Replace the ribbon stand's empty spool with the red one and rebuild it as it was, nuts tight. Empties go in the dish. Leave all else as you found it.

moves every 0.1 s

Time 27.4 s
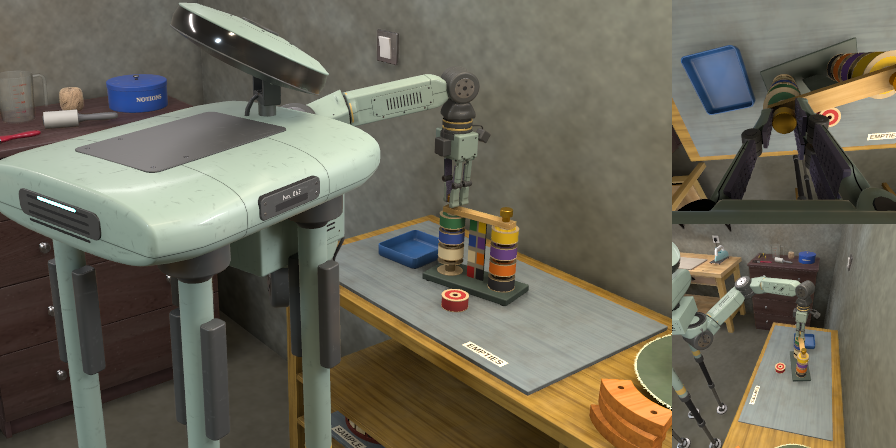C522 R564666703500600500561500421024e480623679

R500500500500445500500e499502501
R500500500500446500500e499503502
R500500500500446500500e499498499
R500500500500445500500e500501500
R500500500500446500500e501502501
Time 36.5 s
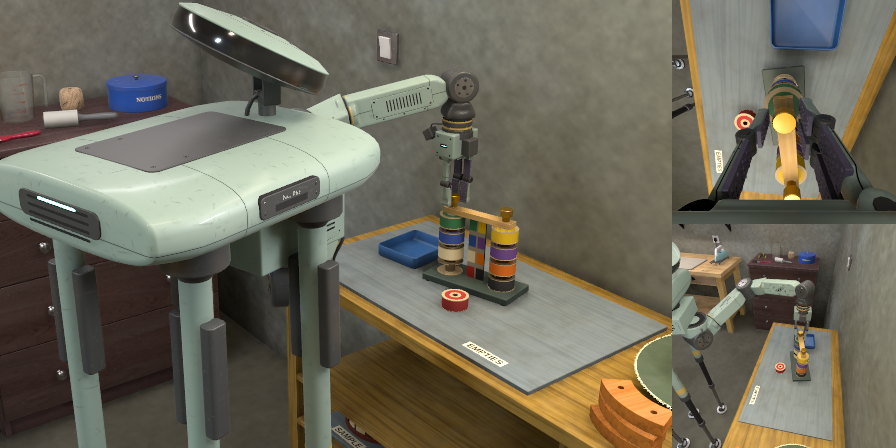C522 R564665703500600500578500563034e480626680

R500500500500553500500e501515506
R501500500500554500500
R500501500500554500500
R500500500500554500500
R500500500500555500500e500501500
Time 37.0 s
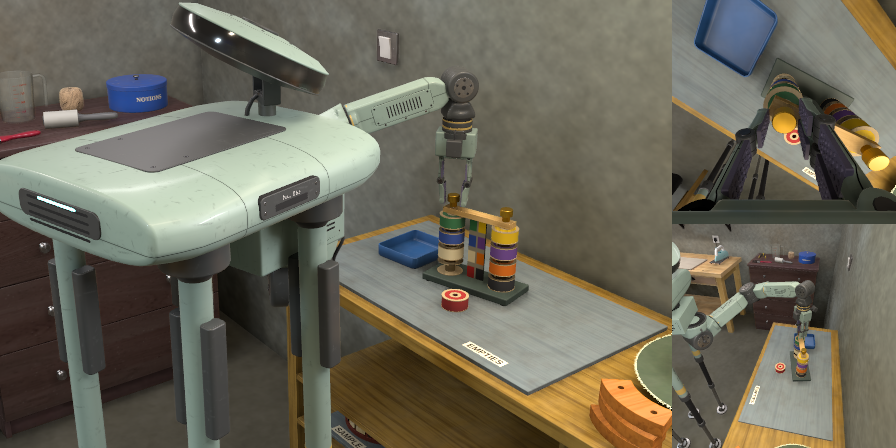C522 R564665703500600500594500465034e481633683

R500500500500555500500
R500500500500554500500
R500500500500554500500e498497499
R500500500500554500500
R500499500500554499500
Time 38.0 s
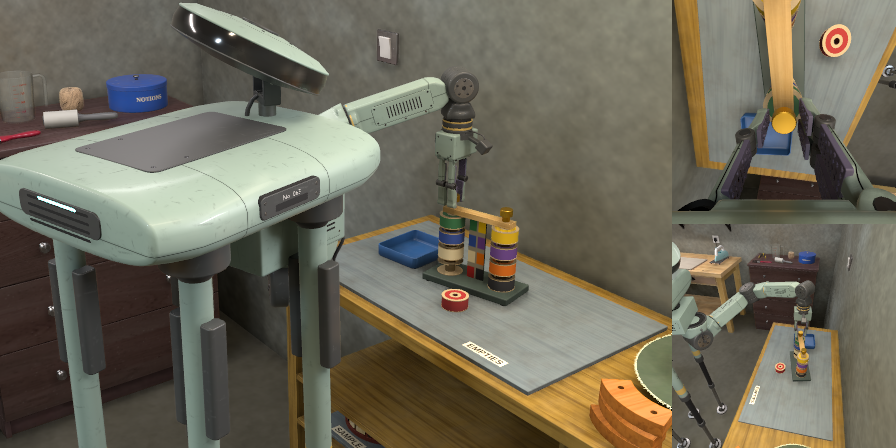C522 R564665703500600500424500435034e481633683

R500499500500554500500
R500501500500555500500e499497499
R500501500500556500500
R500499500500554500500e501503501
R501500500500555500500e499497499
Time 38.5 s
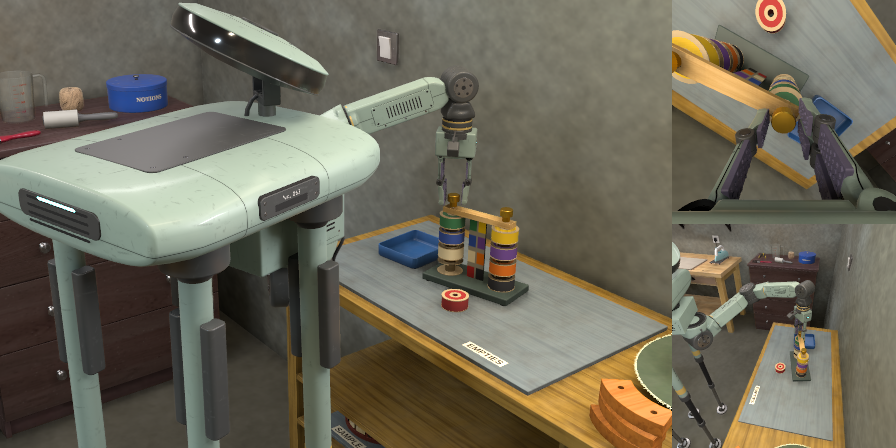C522 R564665703500600500405500532034e481634683

R500501500500556500500
R499500500500555500500
R500500500500550500500e502507502
R500500500500531500500
R500499500500510500500
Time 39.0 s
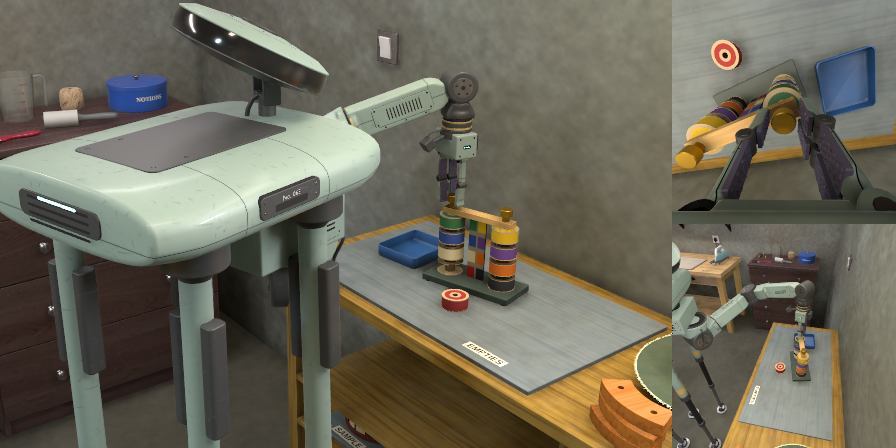C522 R564665703500600500457500590034e481635684

hold
hold
R500500500500500500486
hold
hold
hold
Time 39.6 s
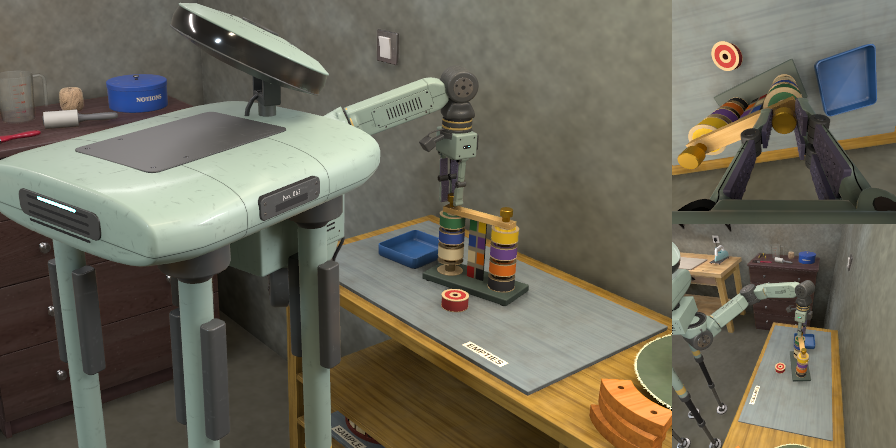C522 R564665703500600499458501591025e482635684

hold
hold
R500500500501496500494
R500500500500477500500
R500500501500457500500
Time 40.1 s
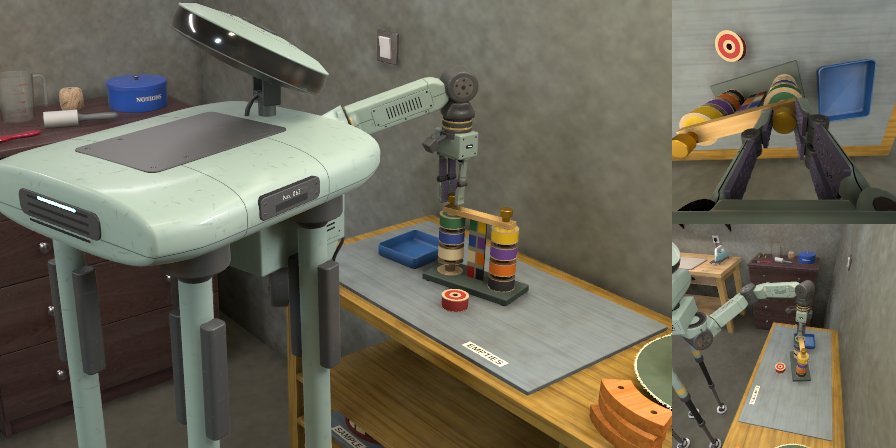C522 R564665703500600500437500578025e481634683

R500500501500448500500
R500500501500445500500
R500500501500444500500
R500500501500445500500
R500500501500446500500
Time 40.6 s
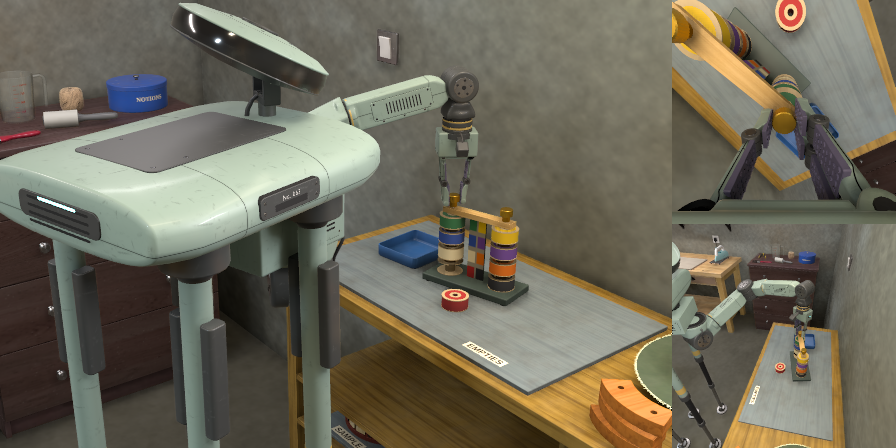C522 R564665703500600500401500486025e480629681

R500500501500445500500
R499500501500445500500e497483492
R499500501500444500500e499493497
R499500500500445500500
R499500500500446500500e500500500
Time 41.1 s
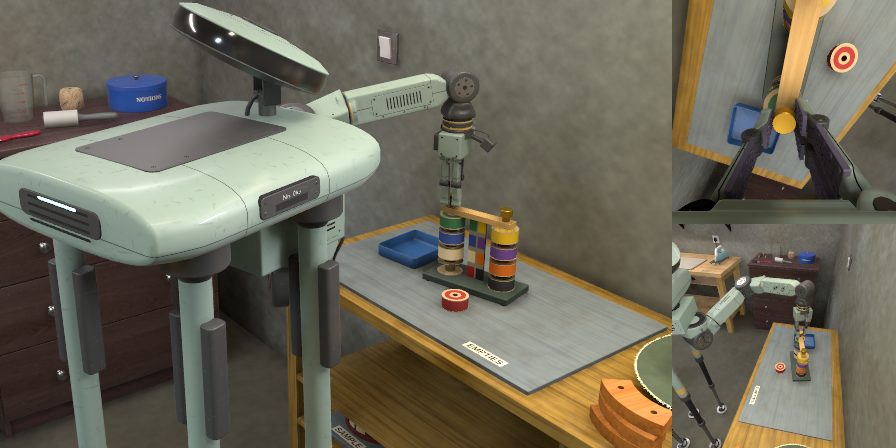C522 R564665703500600500462500408025e479623679

R499500500500445500500e500502501
R499500500499445500500e500499500
R499500500500446500500e500501501
R499500500500445500500
R499500500499445500500e500501500
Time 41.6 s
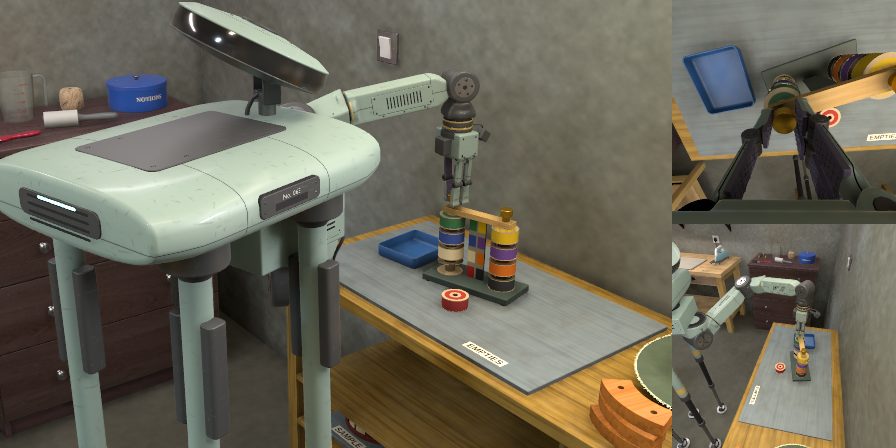C522 R564665703500600500560500420025e479623679

R499500500500446500500e500501500
R500500500500445500500e500502501
R500500499500446500500e500501501
R500500499500446500500e499498499
R500500500500445500500e499501500
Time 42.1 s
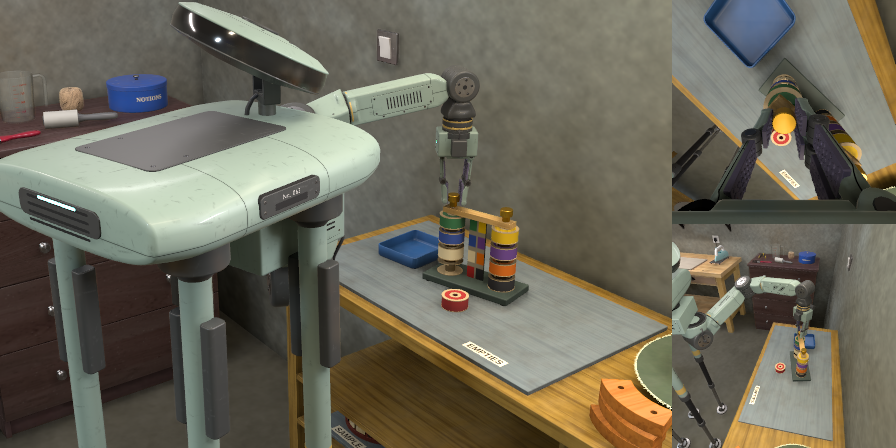C522 R564665703500600500599500512025e480623679

R500500500500446500500
R500500500500446499500e499501500
R500500500500444499500e499501500
R500500500500446500500
R500500500500445500500
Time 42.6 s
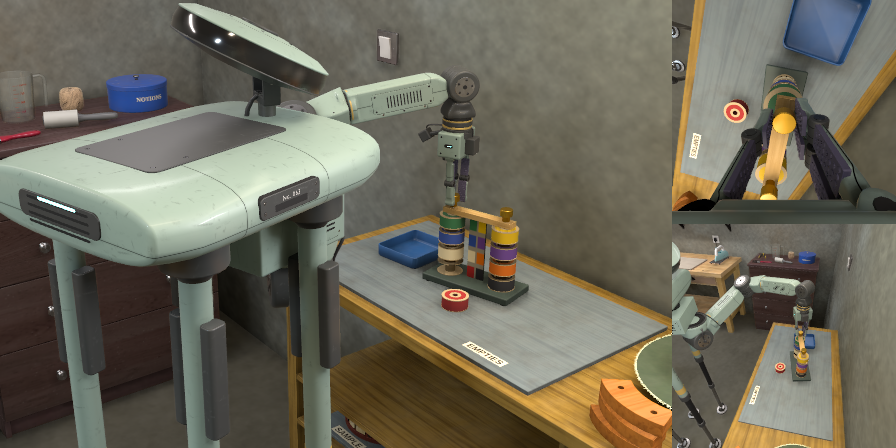C522 R564665703500600500540500592025e479622678

R500500500500448500500e499498499
R500499500500468500500
R500498500
hold
hold
R500499500
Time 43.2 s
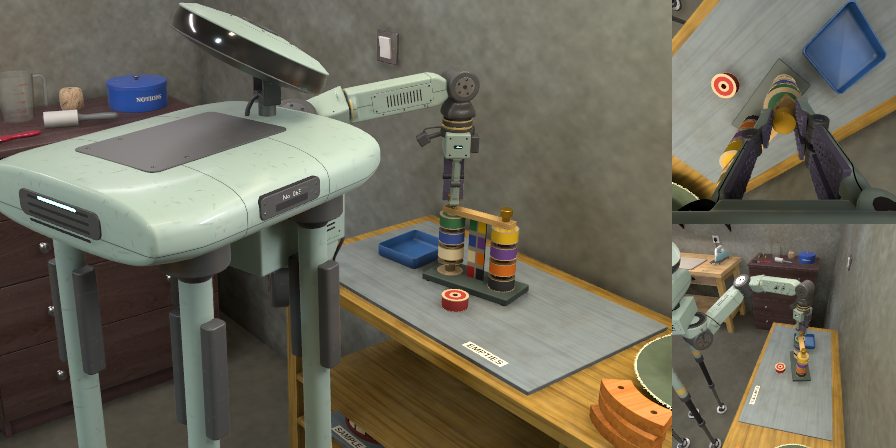C522 R564665703500600500503500600025e479621677

R500500500500500500510
R500500500500500500509
hold
hold
R500501500500503500500
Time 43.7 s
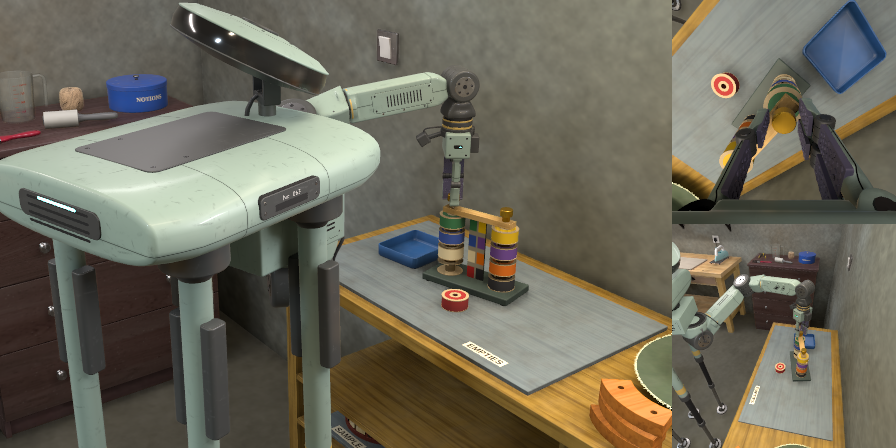C522 R564665703500600500503500600034e479621677

R500501500500523500500e500509505
R500500500500544500500
R501500500500553500500
R500500500500554500500
R500500500500555500500
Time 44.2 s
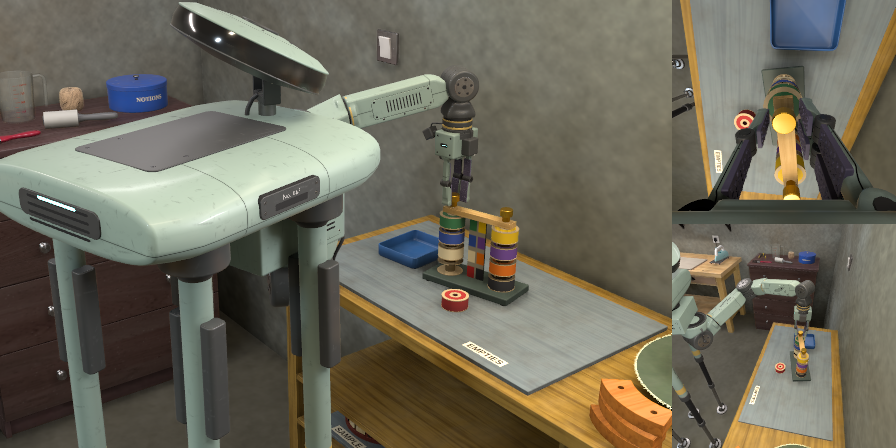C522 R564665703500600500578500563034e480627680

R500500500500554500500
R500500500500554500500
R500500500500555500500e504516506
R500500500500554500500e502511504
R500501500500554500500e499498499
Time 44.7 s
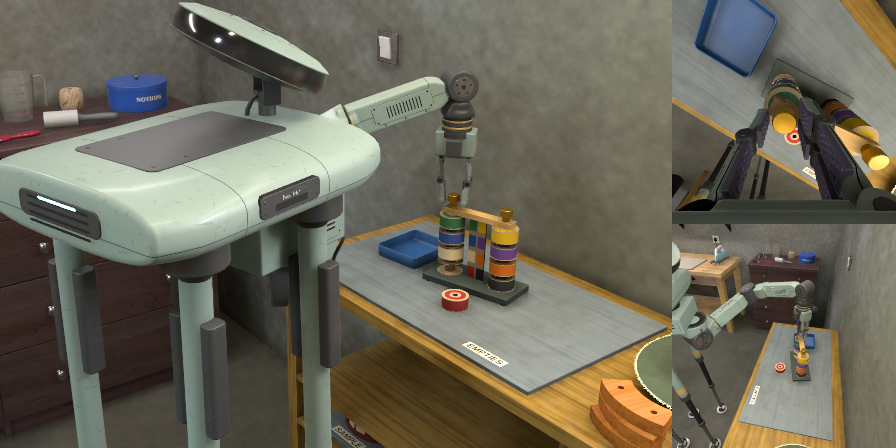C522 R564665703500600500594500465034e481633683

R500500500500554500500
R500500500500555500500e501503501
R501500500500555500500e499497499
R500500500500554500500
R500500500500554500500e500503501
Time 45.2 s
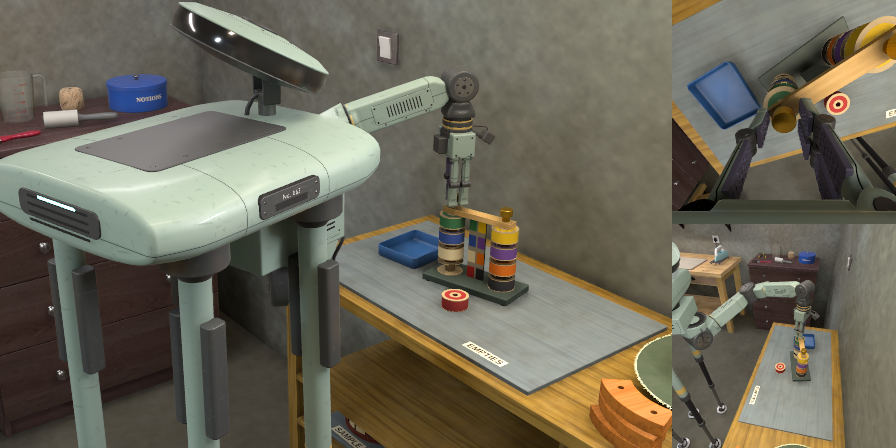C522 R564665703500600500517500401034e481633683

R500501500500554500500e499497499
R500500500500553500500
R500499500500554500500e501504501
R500500500500555500500e500498499
R500500500500554500500
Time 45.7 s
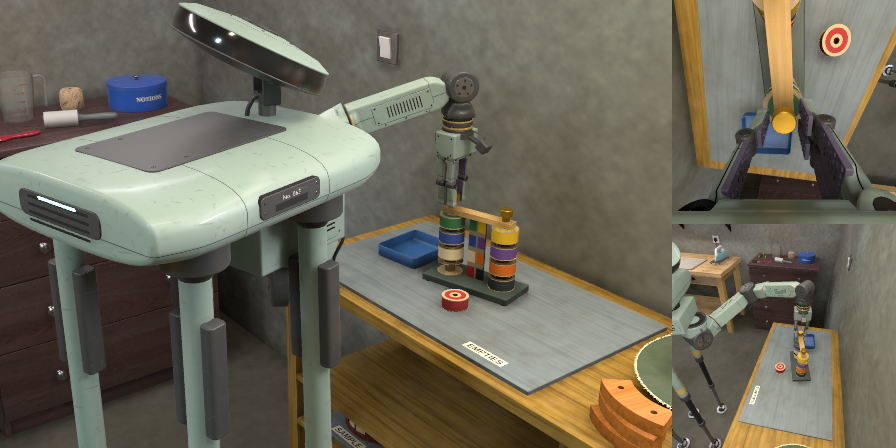C522 R564665703500600500424500435034e481633683

R500500500500554500500e500502501
R500500500500554500500e499496499
R500500500500554500500
R500500500500555500500e501503501
R500501500500554500500e499495498
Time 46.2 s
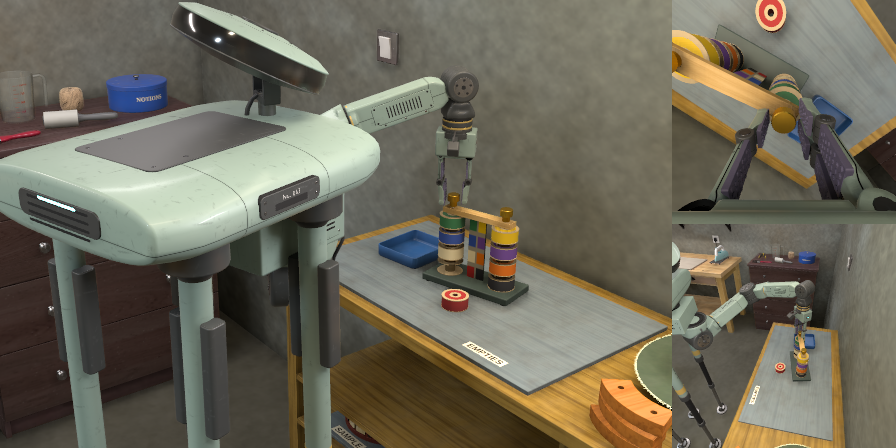C522 R564665703500600500405500532034e481633683

R500500500500556500500
R500499500500555500500
R500500500500551500500
R500501500500531500500
R500500500500511500500
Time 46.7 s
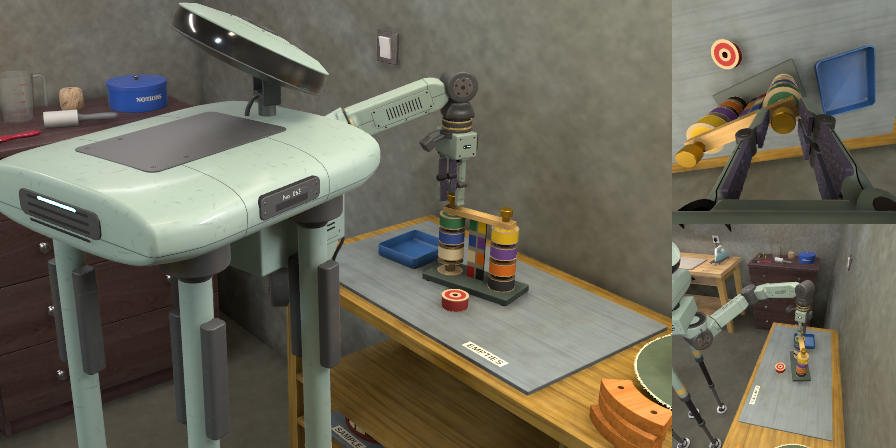C522 R564665703500600500457500590034e482636684

R500500500500502500500
R500500500500500500486
hold
hold
hold
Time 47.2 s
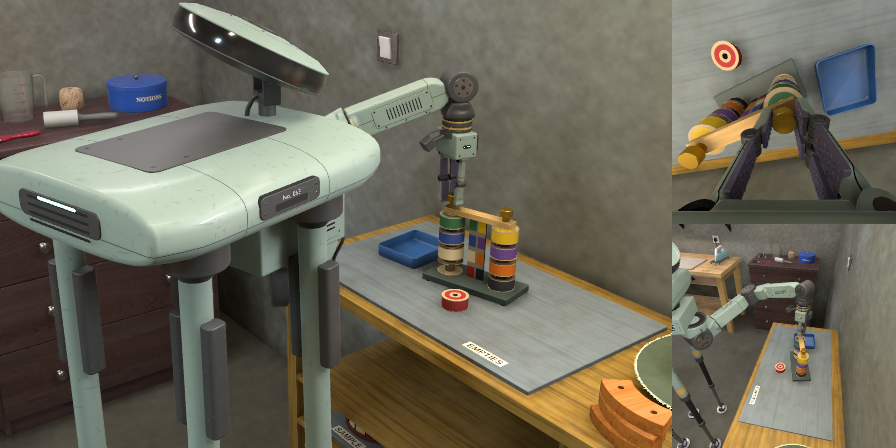C522 R564665703500600500458500591025e482636684

hold
hold
R500500500500496500494
R500500500500477500500
R500500500500457500500
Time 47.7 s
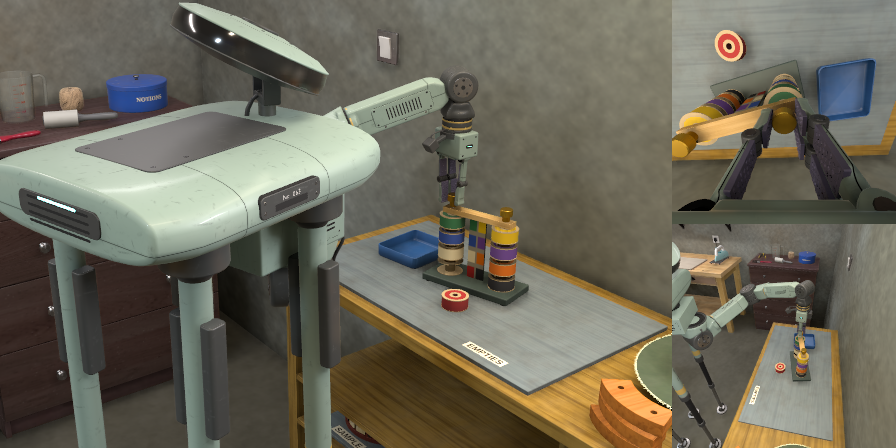C522 R564665703500600500437500578025e481635684

R500500500500448500500
R500500500500445500500
R500500500500444500500
R500500500500445500500e498485494
R500500500500447500500
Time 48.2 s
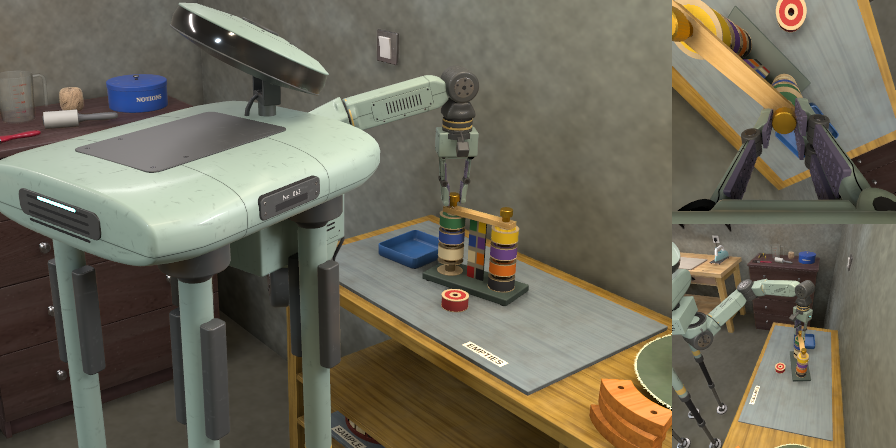C522 R564665703500600500401500486025e480629681

R500500500500446500500
R500500501500445500500
R500500501500446500500e499493497
R500500500500446500500e499498499
R500500500500445500500e499498499
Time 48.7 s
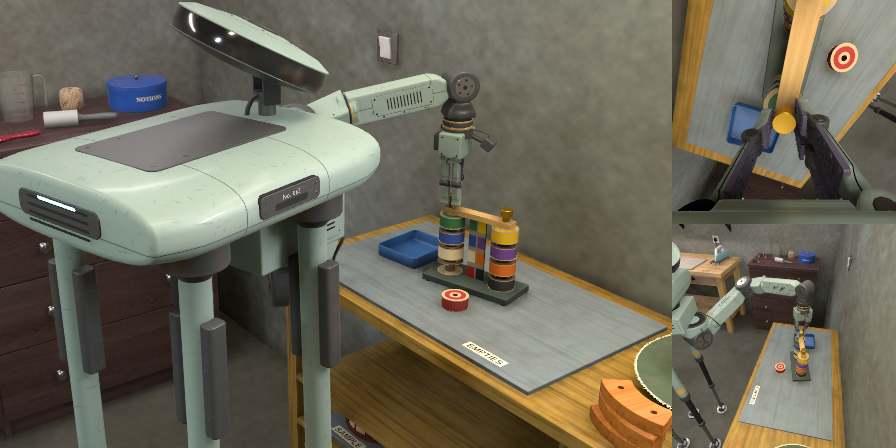C522 R564665703500600500463500407025e480624679

R500499500500445500500e499501500
R500499500500450500500
R500498500500468500500
R500497500
R500498500
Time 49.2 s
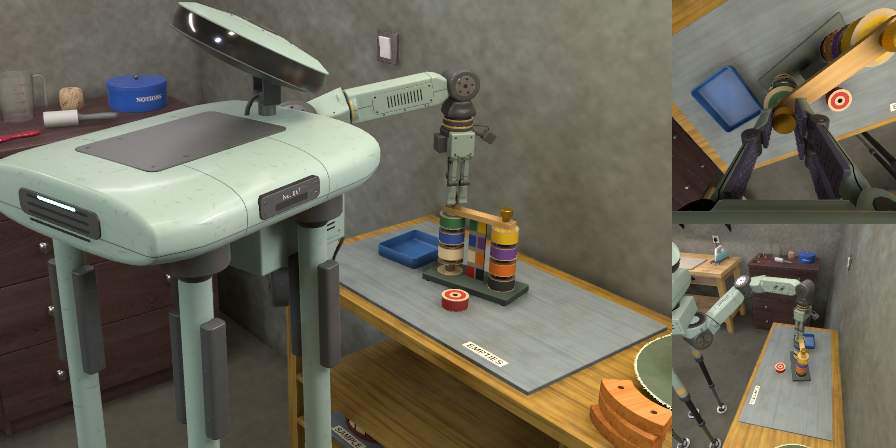C522 R564664703500600500520500402025e480622678

R500499500500500499500
hold
hold
R500495500
R499490499500502500500
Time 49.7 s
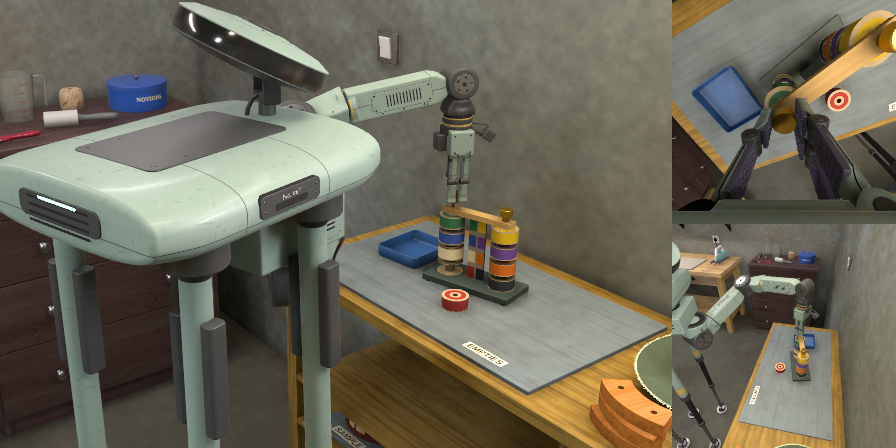C522 R564663703501600500520500402025e479622678

R495490493500509500500
R489497487500517501500
R482508478500529501500
R478519471499539500500
R476528469499544500500
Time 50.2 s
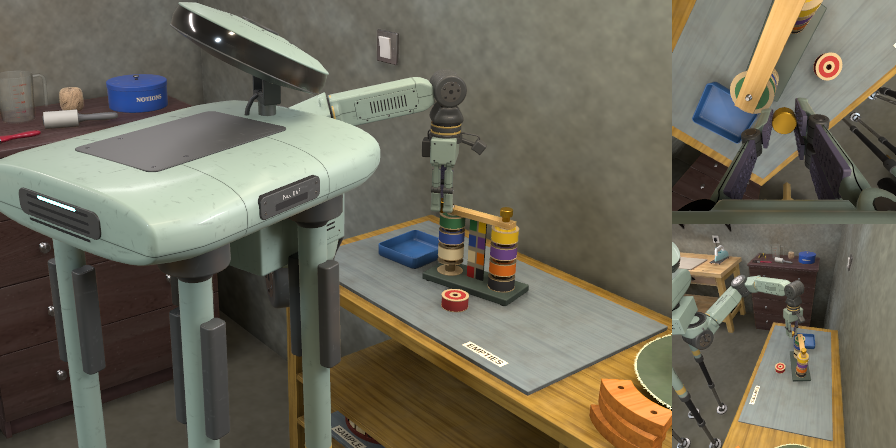C522 R556667692500600500470501405025e470625678

R476535470499547501500
R478541473499548501500
R481544476499548500500
R486546481499546500500e482528503
R488549484500545500500e484521500
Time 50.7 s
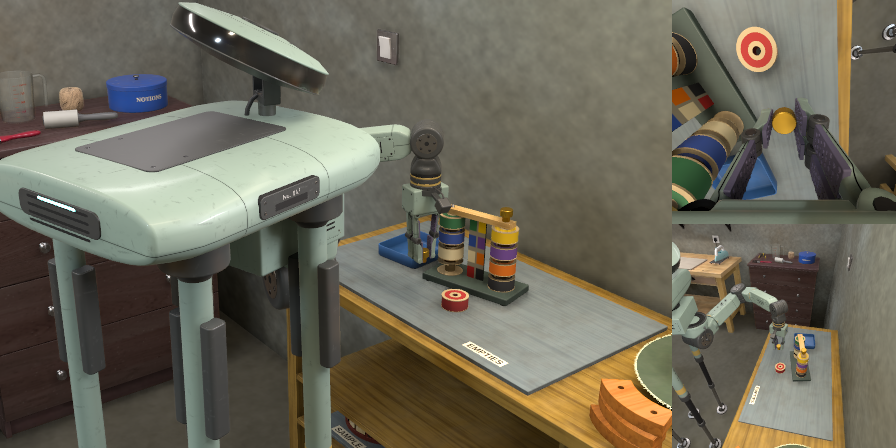C522 R546691679500600500406500465025e457642681

R492544489500534500500
R495539493500525500500
R498529497500514501500
R499520499500505500500
R500512500
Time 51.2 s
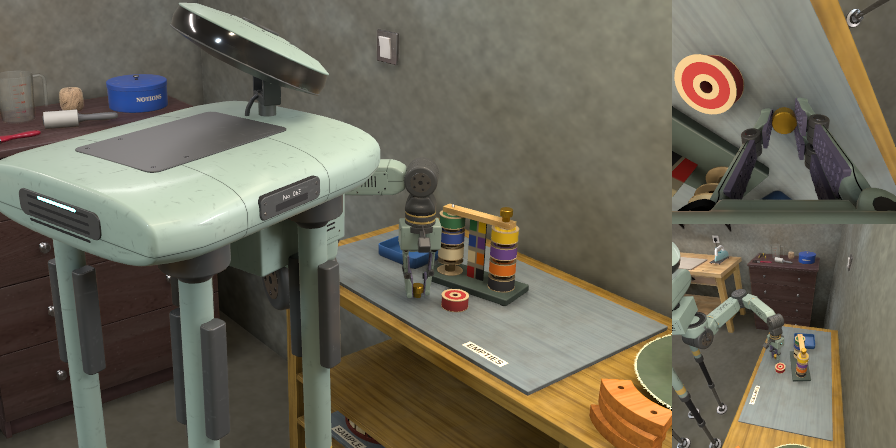C522 R544708677500600500400500497025e454652682

R500507500
R500503500
hold
hold
R500500500
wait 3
R500500500500500500513
hold
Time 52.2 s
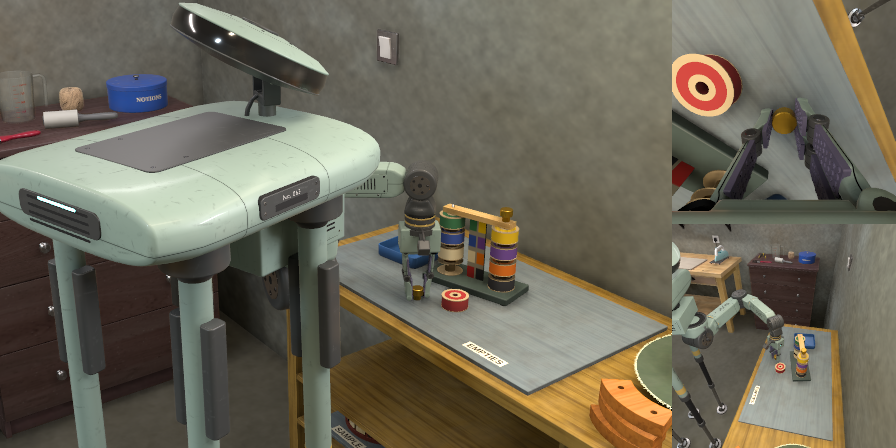C522 R544709677500600500400500497025e454653682

hold
hold
hold
hold
R500498500
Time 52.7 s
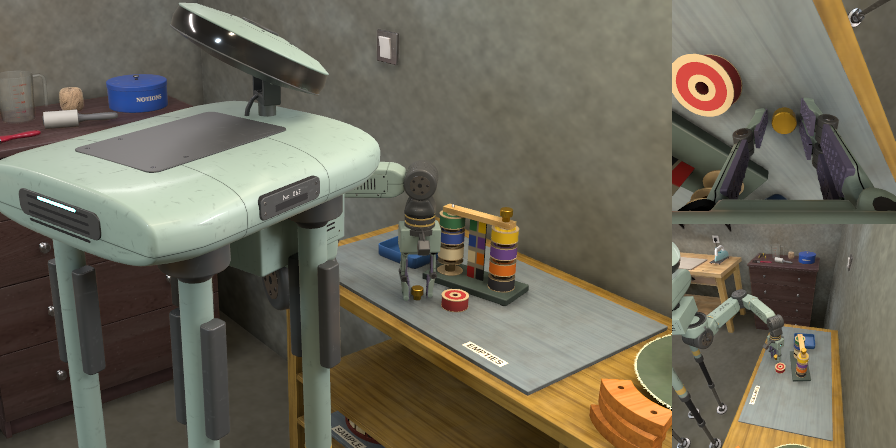C522 R544709677500600500400500497038e454653682

R500493500
R501484500
R503473498500502500500
R508464497500506500500
R517458497500512501500
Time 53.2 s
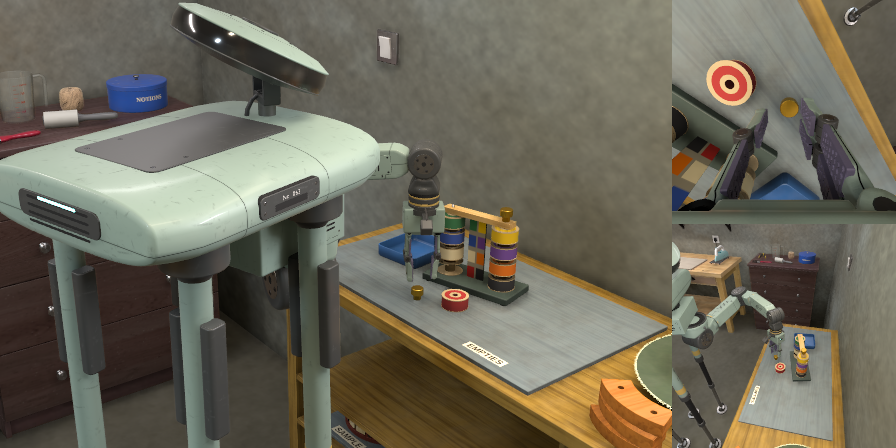C522 R546695676500600500400500503038e456647682

R525455498500519501500
R530457500500524500500e532470500
R533458502500527500500e534469498
R535460504500528500500e539479499
R538462505500529500500
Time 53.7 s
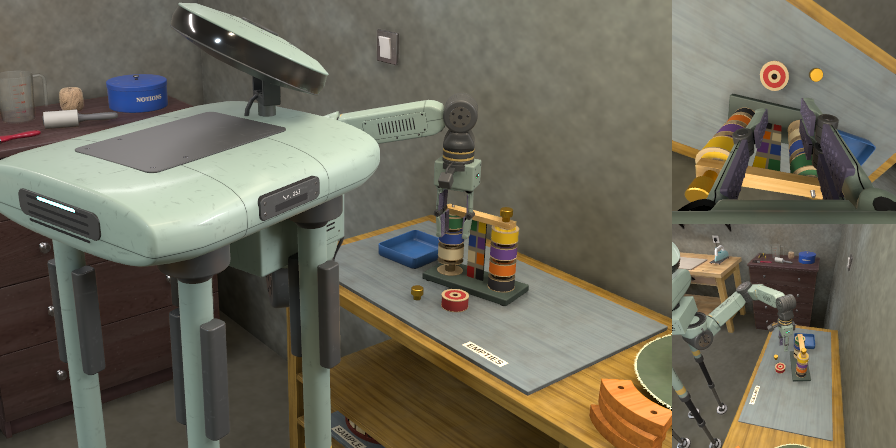C522 R564671677500600500413500549038e474634683

R539464507500529500500
R540468508500528500500
R541472508500528499500
R538478508501528499500
R530487508501526500500
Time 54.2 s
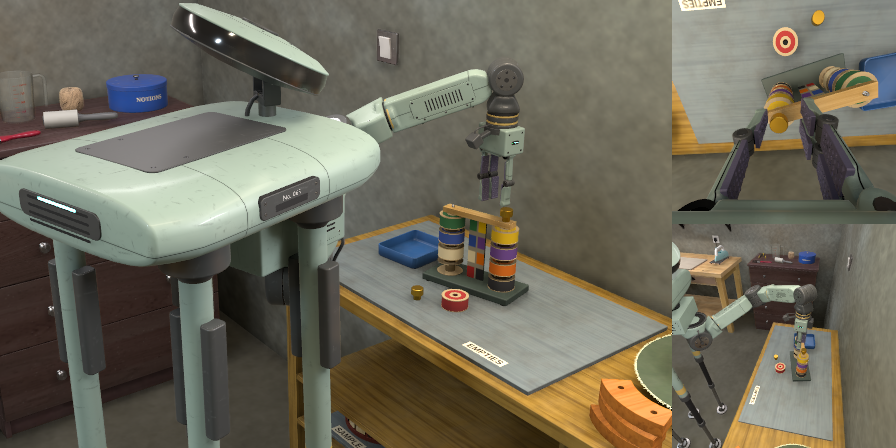C522 R585656681500600499451501587038e500629680

R520496506501521500500
R511502504501515499500
R504504502501508499500
hold
R500501500500501500500
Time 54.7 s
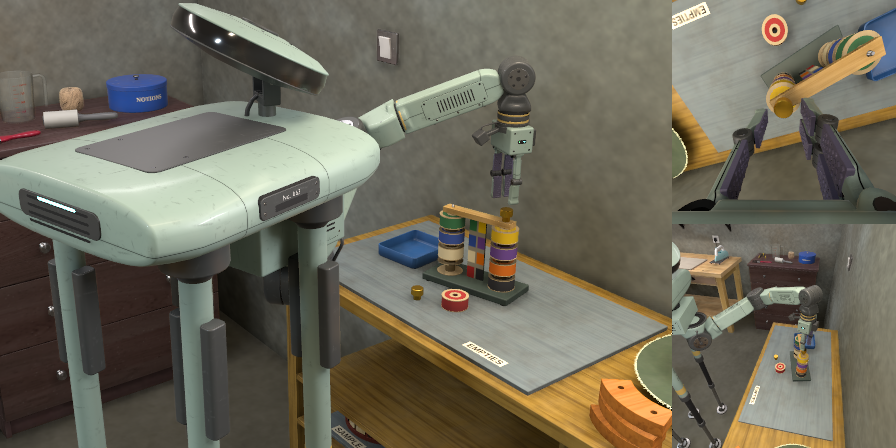C522 R589656682500600500469500595038e506630679

hold
hold
hold
R501504500
R501509500500502500500
R500515500500504500500
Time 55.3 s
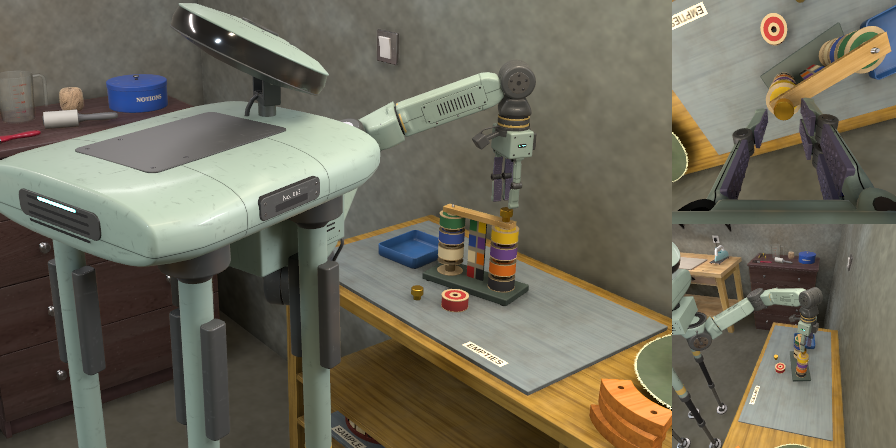C522 R589658682500600500470500595038e506631680

R500519500500504500500
R500516500500505500500
R500512500500505500500
R500507500500504500500
R500503500
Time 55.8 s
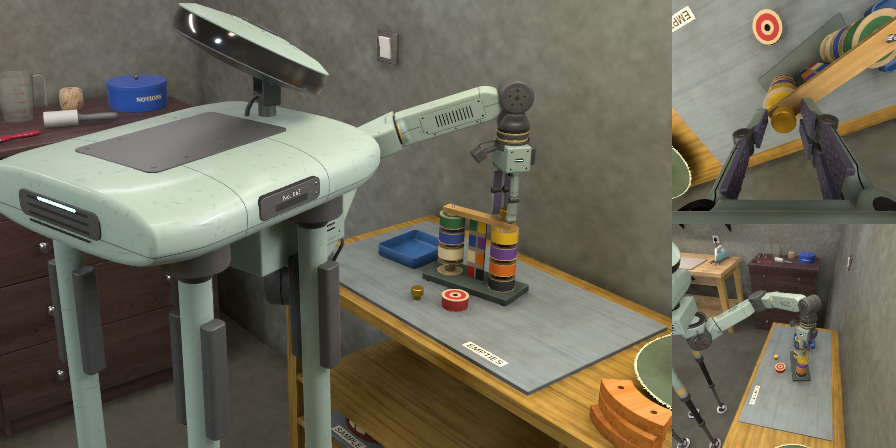C522 R589666682500600500479500598038e505636681

R500501500
R500501500500500500478
hold
R500500500
hold
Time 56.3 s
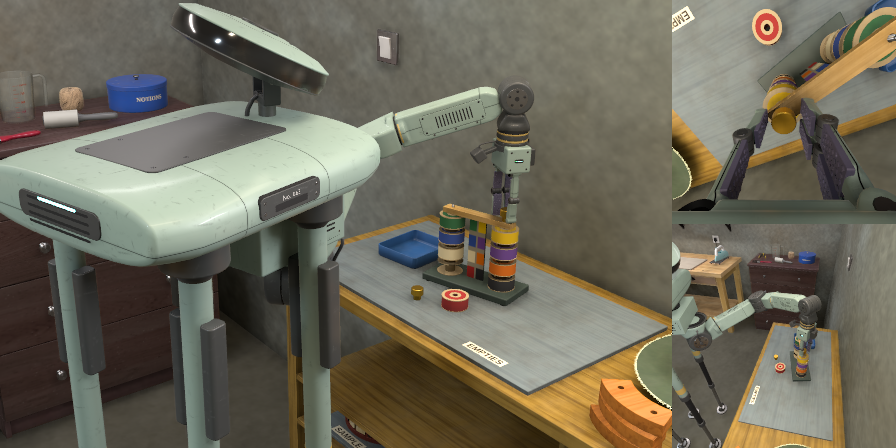C522 R589666682500600500479500598037e505636682

hold
hold
hold
hold
hold
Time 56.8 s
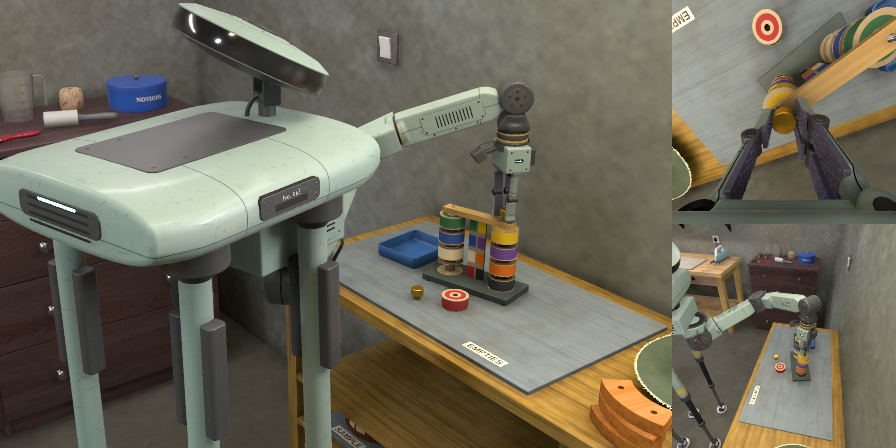C522 R589666682500600500479500598025e505636682

hold
R500500500500496500500
R500500500500477500500
R500500500500456500500
R500500500500447500500
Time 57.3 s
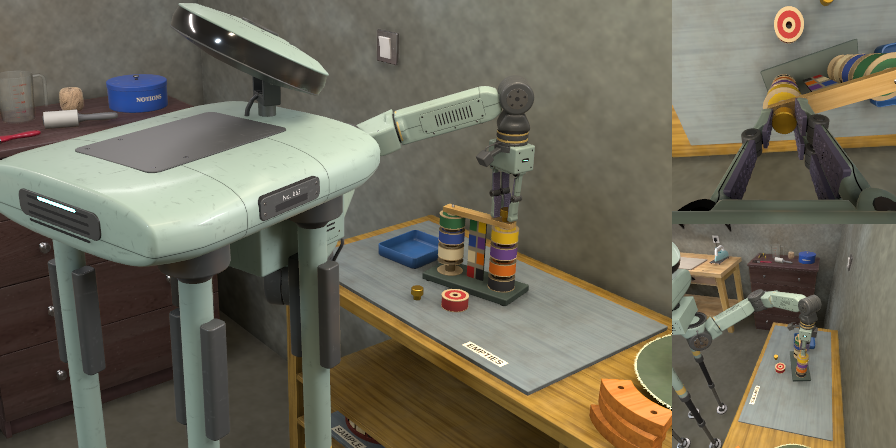C522 R589666682500600500439500579024e504634681

R500500500500446500500
R500500500500445500500
R500500500500445500500
R500500500500445500500
R500500500500446500500
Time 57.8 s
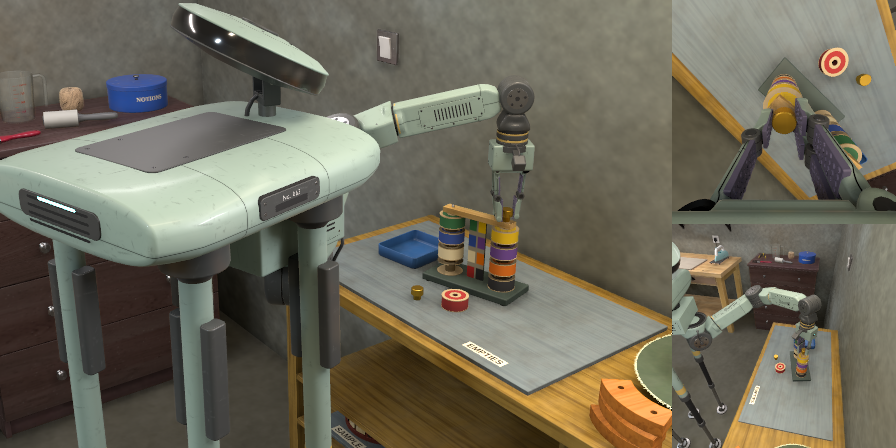C522 R589666682500600500401500487024e502629679

R500500500500446500500e496484494
R500500500500446500500
R500500500500445500500e499493497
R500500500500445500500e500500500
R500500500500446500500e500498499
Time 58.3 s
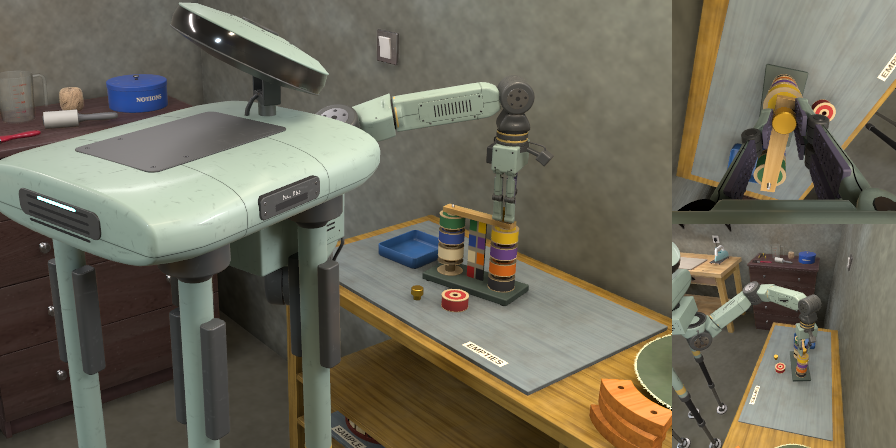C522 R589666682500600500460500408024e501624677

R500500500500445500500e501501500
R500500500500444500500
R500500500500445500500e501502501
R500500500500446500500
R500500500500446500500e501501501
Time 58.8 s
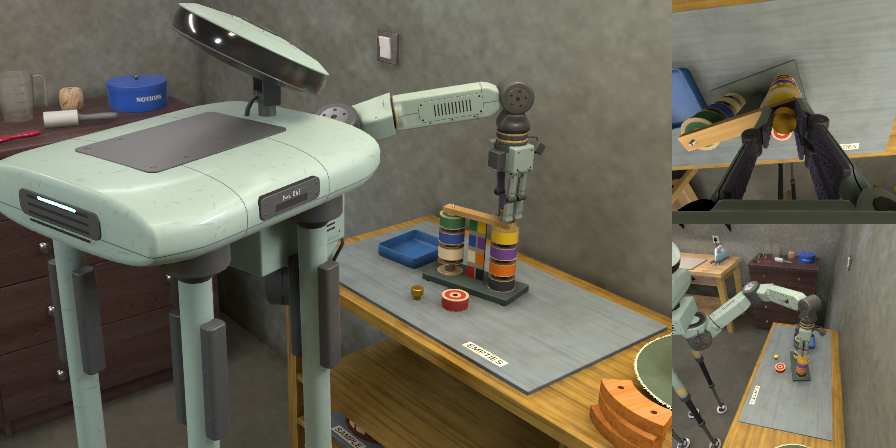C522 R589666682500600500559500419024e501623677

R500500500500446500500e501503502
R500500500500445500500e501500500
R500500500500446500500e501501500
R500500500500447500500
R500500500500446500500e501502501
